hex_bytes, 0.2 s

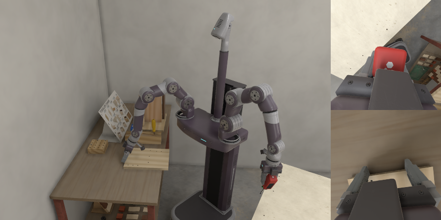R -288 1123 1492, -42 91 2, 5 0 100, 94. L 543 965 1061, 0 100 0, -100 0 -2, 46. Base. Camera 1908, 0 45 89, 100 0 0

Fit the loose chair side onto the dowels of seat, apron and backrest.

6EE7FD78F8037968080078008008008008008009E7800800800
